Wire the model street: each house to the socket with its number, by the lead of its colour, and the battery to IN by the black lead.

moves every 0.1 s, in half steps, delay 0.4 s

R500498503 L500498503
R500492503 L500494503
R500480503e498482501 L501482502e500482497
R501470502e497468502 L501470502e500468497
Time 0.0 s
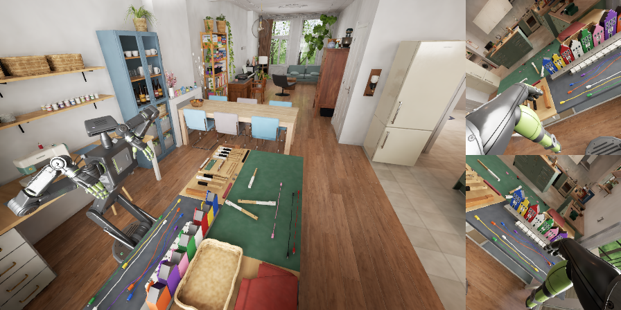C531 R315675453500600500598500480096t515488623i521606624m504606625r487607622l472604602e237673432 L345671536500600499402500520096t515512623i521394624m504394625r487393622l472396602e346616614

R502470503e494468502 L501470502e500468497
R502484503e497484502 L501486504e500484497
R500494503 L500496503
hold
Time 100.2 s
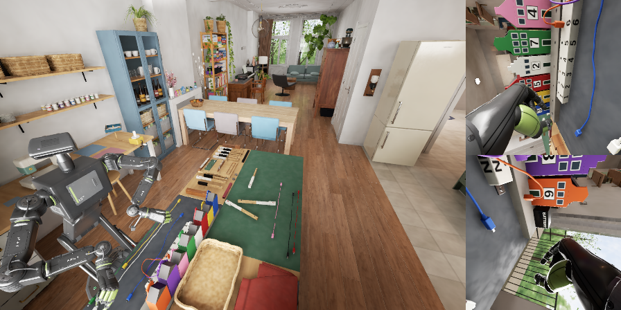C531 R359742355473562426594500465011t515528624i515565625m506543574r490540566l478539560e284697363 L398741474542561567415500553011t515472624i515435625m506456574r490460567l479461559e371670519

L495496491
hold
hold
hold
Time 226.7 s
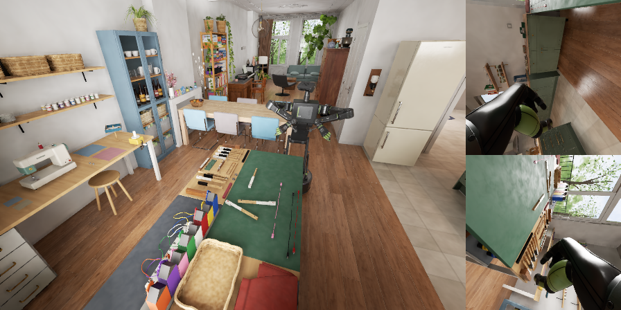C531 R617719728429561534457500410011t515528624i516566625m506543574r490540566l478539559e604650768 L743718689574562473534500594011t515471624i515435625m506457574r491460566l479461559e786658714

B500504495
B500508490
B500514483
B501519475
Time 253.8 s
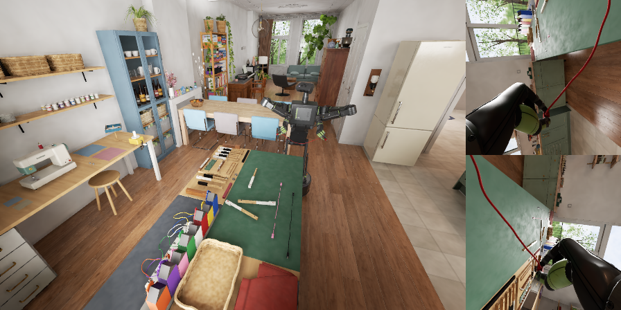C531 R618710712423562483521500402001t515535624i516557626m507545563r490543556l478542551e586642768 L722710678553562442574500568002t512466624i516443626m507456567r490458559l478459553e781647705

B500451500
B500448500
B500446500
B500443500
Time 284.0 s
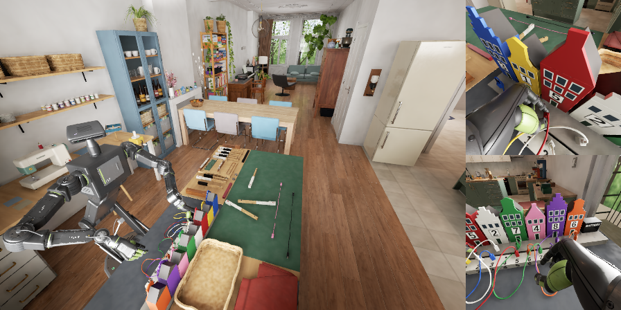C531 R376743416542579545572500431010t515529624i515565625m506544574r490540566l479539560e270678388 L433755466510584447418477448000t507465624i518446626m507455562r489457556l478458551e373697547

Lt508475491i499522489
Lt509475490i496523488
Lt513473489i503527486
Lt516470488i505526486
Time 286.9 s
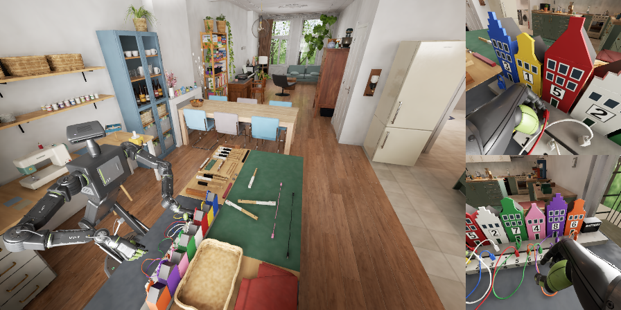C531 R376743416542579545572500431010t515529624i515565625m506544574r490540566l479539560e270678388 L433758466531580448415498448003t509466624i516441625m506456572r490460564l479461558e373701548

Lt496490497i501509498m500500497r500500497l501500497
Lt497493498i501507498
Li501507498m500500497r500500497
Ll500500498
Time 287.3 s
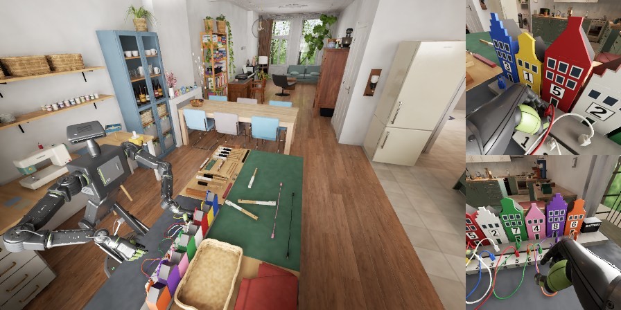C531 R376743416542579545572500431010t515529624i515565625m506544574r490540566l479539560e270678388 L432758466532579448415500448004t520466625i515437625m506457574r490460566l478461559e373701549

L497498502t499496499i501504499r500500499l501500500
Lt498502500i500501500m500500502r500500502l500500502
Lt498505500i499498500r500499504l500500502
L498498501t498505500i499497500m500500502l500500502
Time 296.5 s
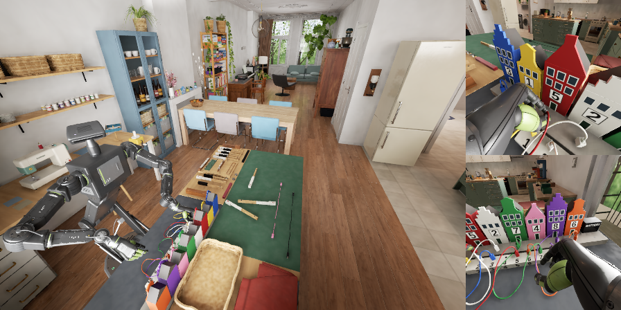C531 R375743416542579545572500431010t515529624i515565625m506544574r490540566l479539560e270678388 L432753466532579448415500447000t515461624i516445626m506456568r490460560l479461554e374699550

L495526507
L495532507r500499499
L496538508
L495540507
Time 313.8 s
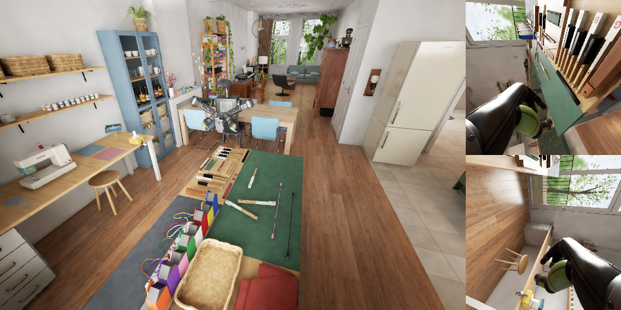C531 R411719785424562518477500403011t515528624i515565625m506544574r490540566l479539560e392648821 L511718757577561482523500597011t515472624i515434625m506457575r490459566l478461559e547650786

B500532500
B500536500
B500540500
B500544500
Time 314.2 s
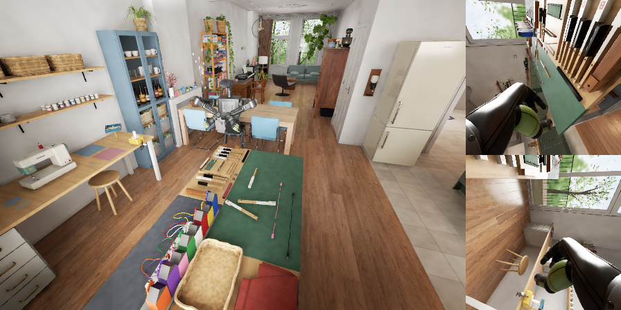C531 R420719783423562518478500403011t515528624i515565625m506544574r490540566l479539560e401648819 L520718755577561482523500597011t515472624i515434625m506457575r490459566l478461559e556650784

B500548501
B500551501
B500553501
B500556500
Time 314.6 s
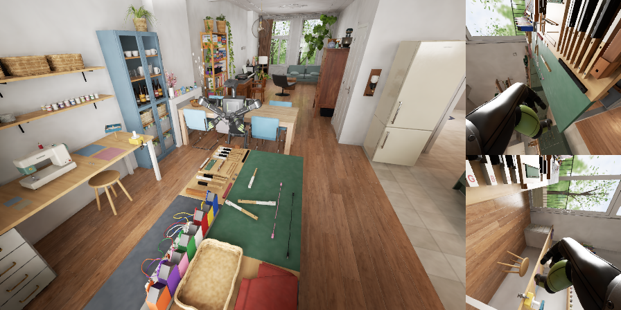C531 R434719780423562518478500403011t515528624i515565625m506544574r490540566l479539560e415648816 L534718752577561482523500597011t515472624i515434625m506457575r490459566l478461559e571650781

B500558500
B500561500
B500563501
B500565501
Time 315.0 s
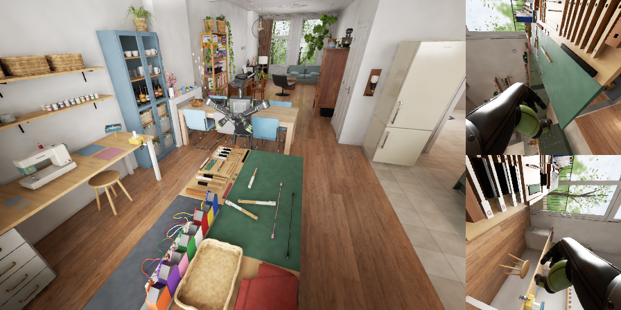C531 R456719775423562517478500402011t515528624i515565625m506544574r490540566l479539560e437648811 L556718747577561482523500597011t515472624i515434625m506457575r490459566l478461559e592650776

B500566501
B500567501
B500568501
B500569501
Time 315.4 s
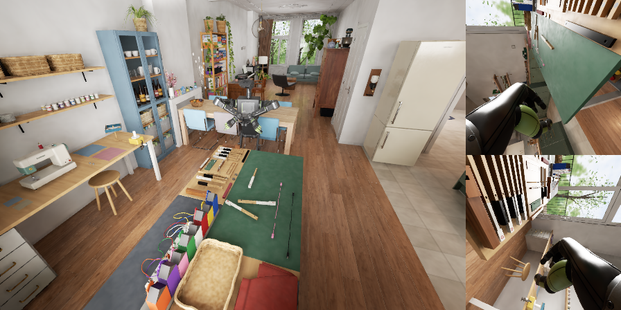C531 R481719769423562517478500402011t515528624i515565625m506544574r490540566l479539560e462648805 L582718742577561482523500597011t515472624i515434625m506457575r490459566l478461559e618650771

B500569500
B500569500
B500569501
B500569501
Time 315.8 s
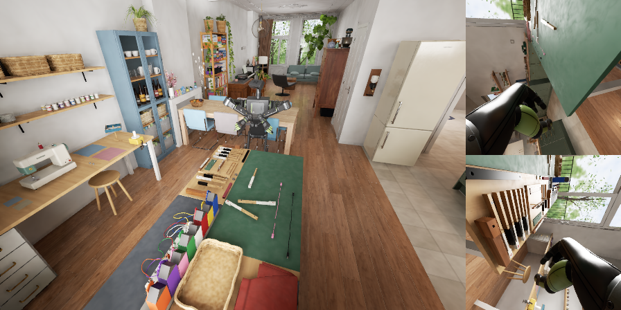C531 R510719763423562517478500402011t515528624i515565625m506544574r490540566l479539560e491648798 L611718735577561482522500597011t515472624i515434625m506457575r490459566l478461559e647650764

B500568501
B500567500
B500565501
B500563501
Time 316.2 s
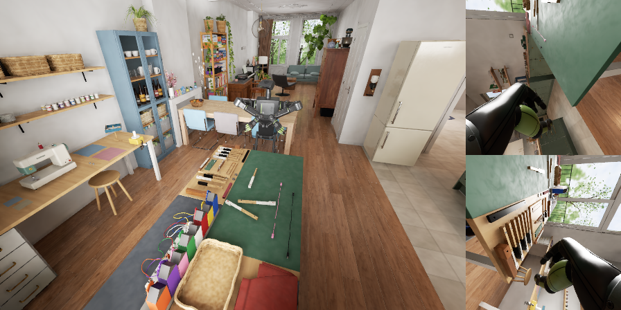C531 R540719756423562517478500402011t515528624i515565625m506544574r490540566l479539560e521648792 L641718729577561482522500597011t515472624i515434625m506457575r490459566l478461559e676650758

B500561501
B500559500
B500557500
B500554501
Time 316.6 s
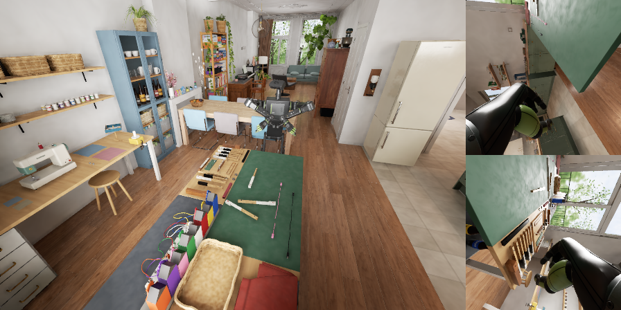C531 R569719750423562517479500402011t515528624i515565625m506544574r490540566l479539560e549648786 L670718723577561483522500598011t515472624i515434625m506457575r490459566l478461559e705650752

B499551501
B499548500
B500545500
B500541501
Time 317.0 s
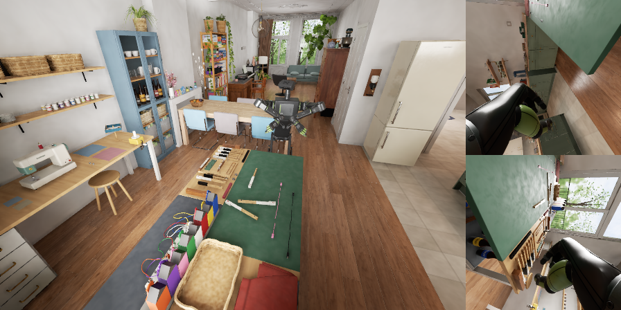C531 R594719744423562517479500402011t515528624i515565625m506544574r490540566l479539560e575648780 L695718718577561483522500598011t515472624i515434625m506457575r490459566l478461559e730650747

B500537501
L497498502 B500534500
B500530500
B500525500
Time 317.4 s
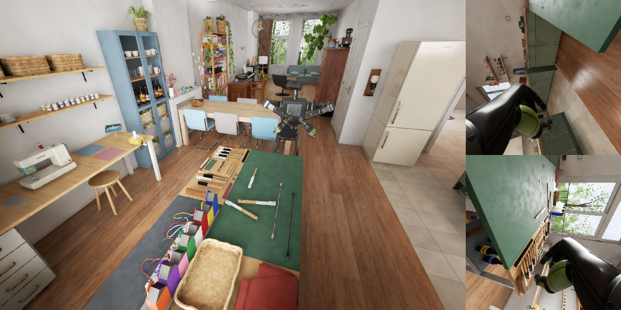C531 R615719740423562517479500402011t515528624i515565625m506544574r490540566l479539560e595648776 L716718714577562483522500598011t515472624i515434625m506457575r490459566l478461559e751650743

B500521500
B500517500
B500513500
B500508500
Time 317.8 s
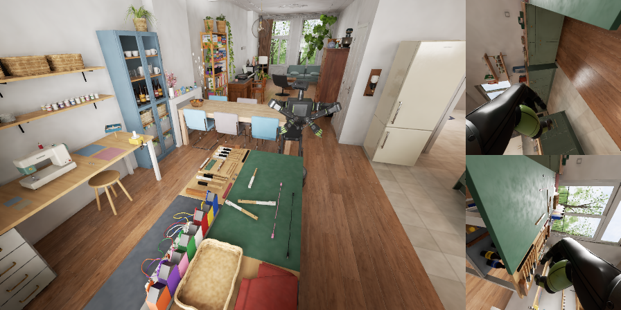C531 R630719737423562517479500402011t515528624i515565625m506544574r490540566l479539560e610648773 L731718710577562483522500598011t515472624i515434625m506457575r490459566l478461559e766650740

hold
B500503498
B500506492
B501512485
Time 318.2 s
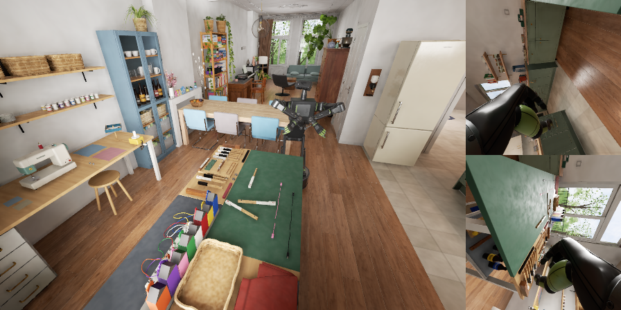C531 R638719735423562517479500402011t515528624i515565625m506544574r490540566l479539560e618648771 L739718709577562483522500598011t515472624i515434625m506457575r490459566l478461559e773650738

B501517478
B501523472
B500528465
B501533459
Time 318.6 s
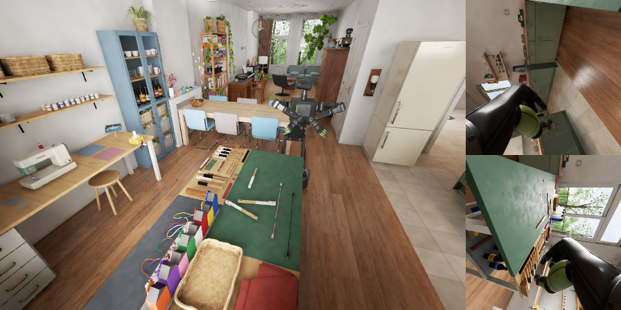C531 R638719736423562517478500402011t515528624i515565625m506544574r490540566l479539560e619648771 L738718708577561482523500597011t515472624i515434625m506457575r490459566l478461559e775650737

B502537453
B502541447
B502545442
B503549437
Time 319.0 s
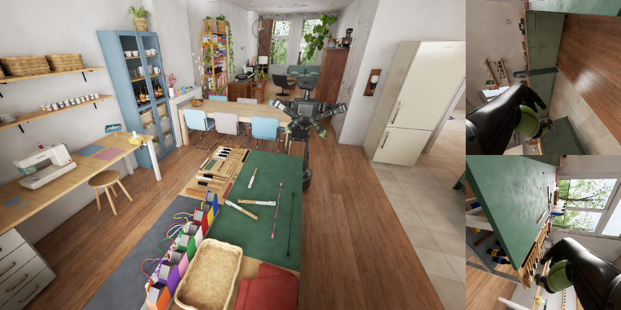C531 R639719740425562524470500405011t515528624i515565625m506544574r490540566l479539560e623648777 L737718704575561476530500595011t515472624i515434625m506457575r490459566l478461559e776650730

B504552433
B504555429
B504558426
B504561422
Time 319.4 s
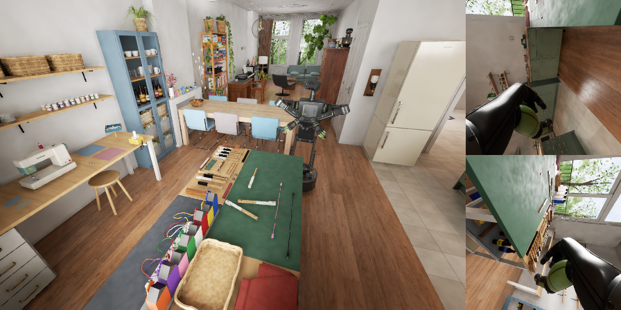C531 R642719747430562535456500410011t515528624i515565625m506544574r490540566l479539560e632648787 L733718697571561464545500589011t515472624i515434625m506457575r490459566l478461559e775650717

B504563419
B505565417
B505566417
B505566416
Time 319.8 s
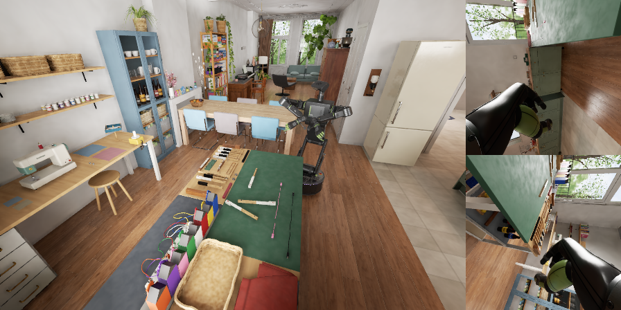C531 R648719757439562549438500422011t515528624i515565625m506544574r490540566l479539560e646648797 L727718688561561450563500578011t515472624i515434625m506457575r490459566l478461559e771650699

B505566415
B505566415
B505566416
B505565417
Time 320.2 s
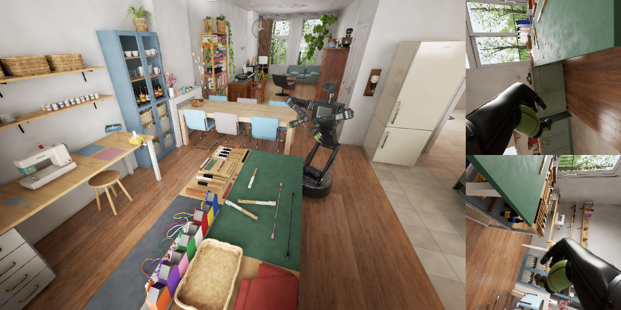C531 R658719766452562563420500440011t515528624i515565625m506544574r490540566l479539560e666648806 L717718680547561437580500560011t515472624i515434625m506457575r490459566l478461559e763650679

B505563419
B505561422
B504559425
B504556428
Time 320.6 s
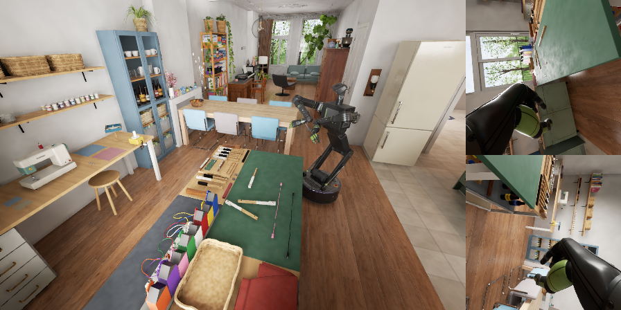C531 R669719773470562573408500462011t515528624i515565625m506544574r490540566l479539560e687648809 L705718675530561427593500538011t515472624i515434625m506457575r490459566l478461559e749650662

B504553432
B503550436
B502546441
B502542446
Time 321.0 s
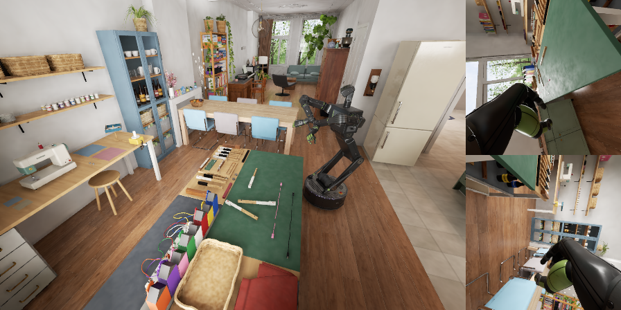C531 R681719776488562578401500485011t515528624i515565625m506544574r490540566l479539560e707648807 L692718672512561422599500515011t515472624i515434625m506457575r490459566l478461559e732650650

B502537452
B501533458
B501528464
B501523470
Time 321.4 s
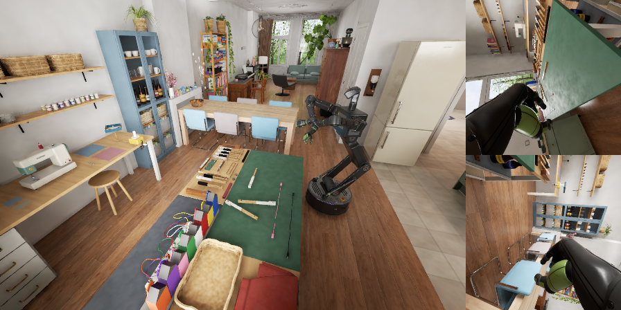C531 R691719776503562579400500504011t515528624i515565625m506544574r490540566l479539560e723648802 L682718673496561421600500495011t515472624i515434625m506457575r490459566l478461559e717650643

B500518477
B500513484
B500508491
hold
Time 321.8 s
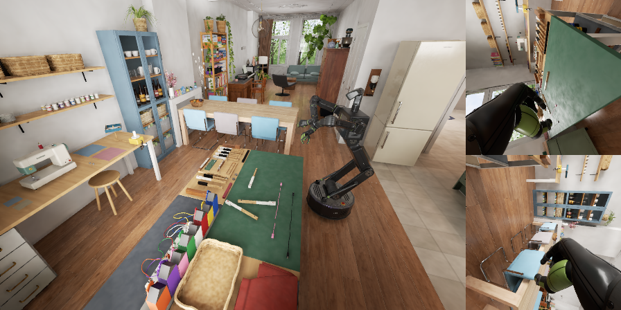C531 R698719776514562578402500517011t515528624i515565625m506544574r490540566l479539560e733648797 L675718674486561422598500482011t515472624i515434625m506457575r490459566l478461559e706650640

hold
hold
hold
hold
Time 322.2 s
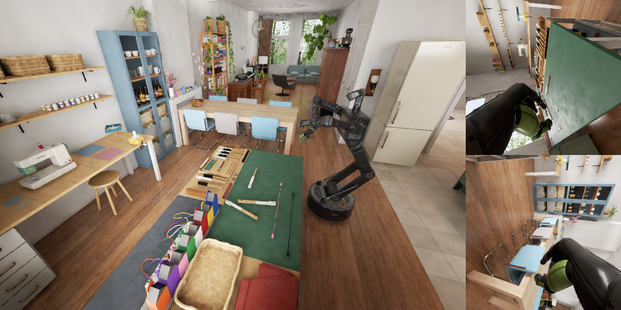C531 R700719775518562577403500523011t515528624i515565625m506544574r490540566l479539560e736648795 L672718675482562423597500477011t515472624i515434625m506457575r490459566l478461559e701650639

hold
hold
B500503500
B501507500
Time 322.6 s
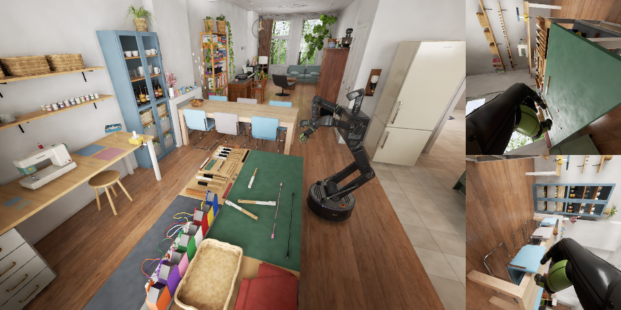C531 R700719776518562577403500523011t515528624i515565625m506544574r490540566l479539560e736648794 L673718675482561423597500477011t515472624i515434625m506457575r490459566l478461559e701650639

B501511499
B502515499
B502520499
B502524499
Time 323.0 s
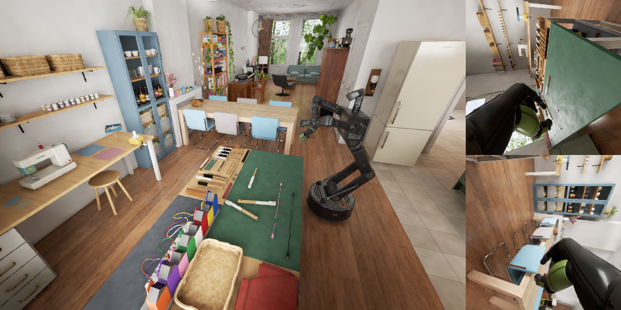C531 R700719775518562577403500523011t515528624i515565625m506544574r490540566l479539560e736648794 L672718675482561423597500477011t515472624i515434625m506457575r490459566l478461559e701650639

B502527498
B503531498
B504535498
B504539498
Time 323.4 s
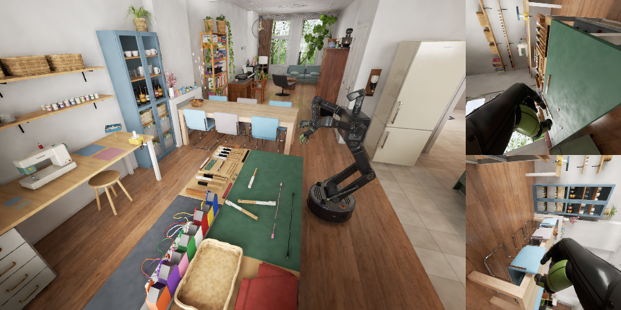C531 R699719770518562577403500523011t515528624i515565625m506544574r490540566l479539560e734648788 L670718669481561423597500477011t515472624i515434625m506457575r490459566l478461559e699650633

B504542498
B504545498
B505548498
B505552497
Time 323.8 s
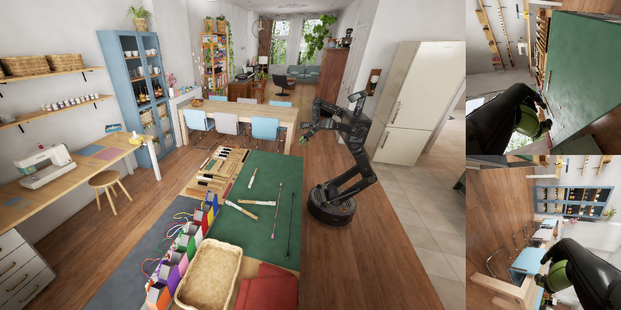C531 R695719758518562576403500523011t515528624i515565625m506544574r490540566l479539560e731648776 L666718657481561423597500476011t515472624i515434625m506457575r490459566l478461559e694650621

B506554497
B506557497
B506559497
B506561497
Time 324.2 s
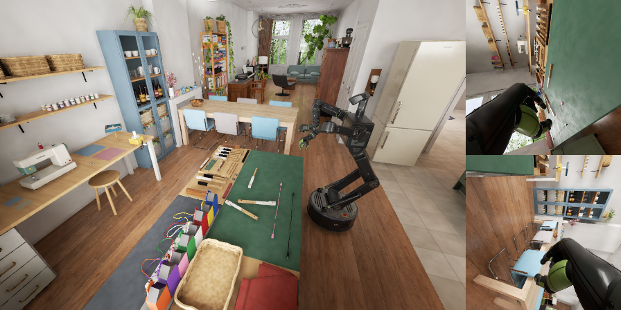C531 R689719740519562576403500524011t515528624i515565625m506544574r490540566l479539560e725648758 L660718640481561423597500476011t515472624i515434625m506457575r490459566l478461559e688650603

B506563497
B506565497
B507567496
B507568496
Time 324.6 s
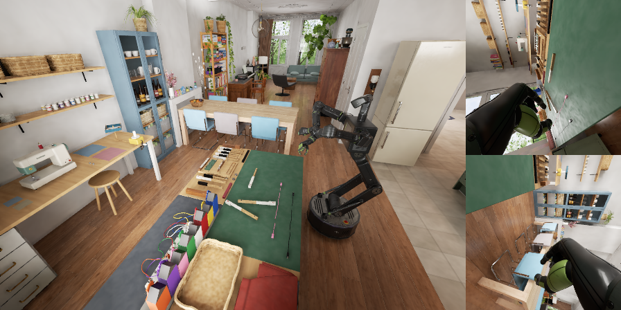C531 R681719717520562576403500525011t515528624i515565625m506544574r490540566l479539560e718648735 L651718618480561424597500475011t515472624i515434625m506457575r490459566l478461559e679650581

B507569496
B507569497
B507570497
B507570496
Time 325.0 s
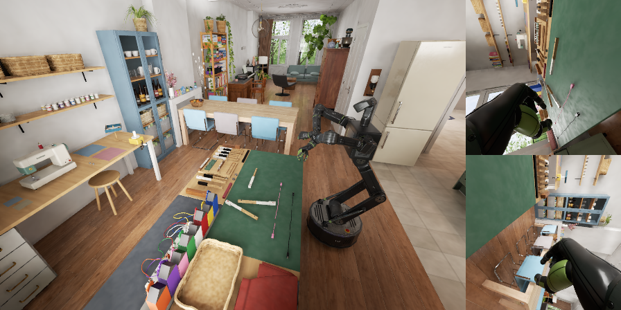C531 R673719692520562576403500526011t515528624i515565625m506544574r490540566l479539560e709648709 L642718592479561424596500474011t515472624i515434625m506457575r490459566l478461559e669650555

B507570496
B507569497
B507569497
B507568496
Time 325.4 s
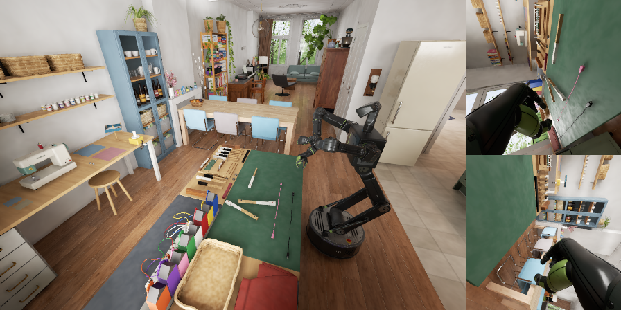C531 R663719664521562576404500527011t515528624i515565625m506544574r490540566l479539560e700648682 L630718565478561424596500473011t515472624i515434625m506457575r490459566l478461559e658650528

B507567496
B507566497
B507565497
B506563496
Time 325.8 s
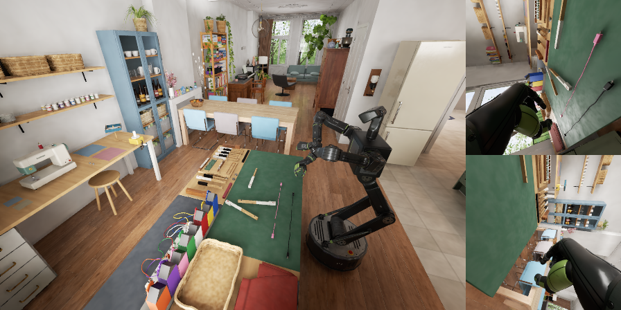C531 R653719637522562576404500528011t515528624i515565625m506544574r490540566l479539560e690648654 L619718538477561424596500472011t515472624i515434625m506457575r490459566l478461559e646650501

B506560496
B506558497
B506556498
B505553497
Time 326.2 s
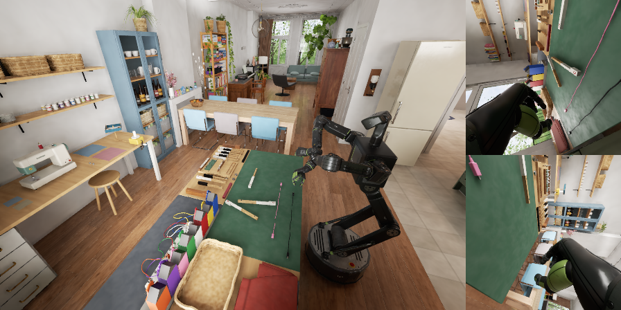C531 R643719611523562575404500529011t515528624i515565625m506544574r490540566l479539560e680648628 L608718512477561425596500471011t515472624i515434625m506457575r490459566l478461559e635650475

B505550497
B505547498
B504544498
B504541498
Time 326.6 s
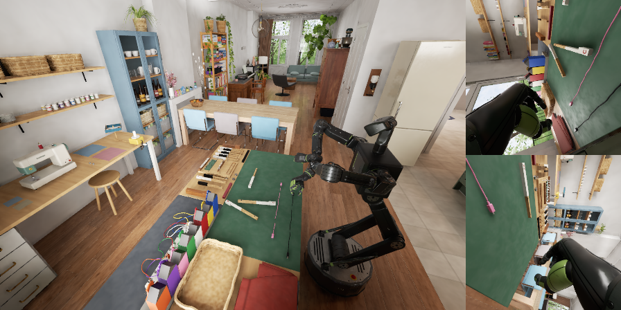C531 R634719588523562575405500530011t515528624i515565625m506544574r490540566l479539560e671648604 L598718490476561425595500470011t515472624i515434625m506457575r490459566l478461559e624650452

B504537498
B503533498
B503530498
B503526499
